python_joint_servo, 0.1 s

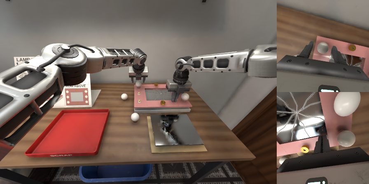R joints 109 20 -126 68 -61 71 30, 552 -155 832, 0 0 -100, 13 -99 0, 3. L joints 102 2 -117 45 94 -62 53, 677 65 876, 48 6 -87, 13 -99 0, 62. Torso joints 286. Base. Head 6 36. Camera 125 9 1176, 81 8 -58, 10 -100 0
right.servo_j([1.900, 0.351, -2.196, 1.186, -1.071, 1.248, 0.525])
right.gripper.move(0.003)
left.servo_j([1.781, 0.034, -2.035, 0.787, 1.646, -1.078, 0.928])
left.gripper.move(0.062)
torso.move(0.286)
base.move(0.000, 0.000, 0.000)
head.move(0.100, 0.620)

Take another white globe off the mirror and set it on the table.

right.servo_j([1.877, 0.347, -2.203, 1.183, -1.078, 1.226, 0.525])
right.gripper.move(0.007)
left.servo_j([1.714, 0.001, -2.090, 0.746, 1.632, -1.002, 0.951])
